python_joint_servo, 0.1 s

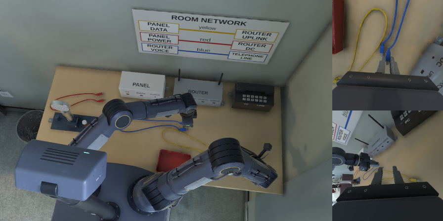R joints 45 22 -36 107 61 76 85, 315 -481 181, 68 44 -59, -6 -76 -64, 29. L joints -45 85 9 47 -24 63 -17, 436 -272 53, 0 -4 -100, 98 21 -1, 12. Torso joints 549. Base. Camera -102 -260 1471, 38 6 -92, 13 -99 -1
right.servo_j([0.786, 0.379, -0.620, 1.864, 1.059, 1.322, 1.477])
right.gripper.move(0.029)
left.servo_j([-0.788, 1.488, 0.156, 0.825, -0.413, 1.103, -0.297])
left.gripper.move(0.012)
torso.move(0.549)
base.move(0.000, 0.000, 0.000)

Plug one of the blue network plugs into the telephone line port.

left.servo_j([-0.789, 1.434, 0.170, 0.891, -0.363, 1.028, -0.169])
left.gripper.move(0.000)
